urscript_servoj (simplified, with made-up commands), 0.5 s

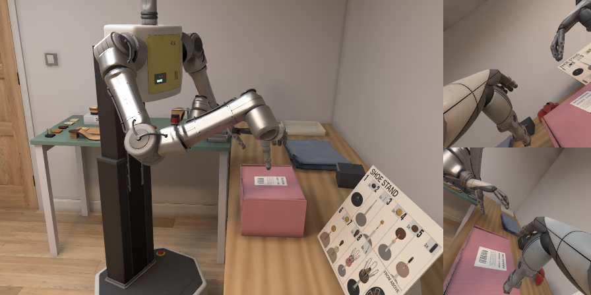R joints 38 31 -19 94 95 -82 -53, 623 -103 271, -3 38 -92, -7 92 38, 104, tips 9 -10 133, 25 111 135, 6 112 135, -11 113 131. L joints 10 23 -61 138 111 94 -121, 470 94 253, 74 25 -62, -60 -17 -78, 104, tips 9 10 133, 25 -112 135, 7 -113 136, -11 -113 132. Torso joints 884. Base. Camera 1014 -1222 693, -43 84 -33, 88 47 2
right: servoj([0.6637, 0.5462, -0.3241, 1.6346, 1.6597, -1.4382, -0.9270])
right: rq_move(0)
right: set_thumb([0.009, -0.010, 0.133])
right: set_index([0.025, 0.111, 0.135])
right: set_middle([0.006, 0.112, 0.135])
right: set_ring([-0.011, 0.113, 0.131])
left: servoj([0.1698, 0.4041, -1.0667, 2.4025, 1.9460, 1.6420, -2.1064])
left: rq_move(0)
left: set_thumb([0.009, 0.010, 0.133])
left: set_index([0.025, -0.112, 0.135])
left: set_middle([0.007, -0.113, 0.136])
left: set_ring([-0.011, -0.113, 0.132])
set_torso([0.884])
set_base([0.000, 0.000, 0.0000])

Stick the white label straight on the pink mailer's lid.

right: servoj([0.6719, 0.5502, -0.3215, 1.6239, 1.6638, -1.4453, -0.9297])
right: set_index([0.025, 0.112, 0.135])
right: set_ring([-0.012, 0.113, 0.132])
left: set_thumb([0.008, 0.010, 0.133])
set_base([0.000, 0.000, -0.0005])
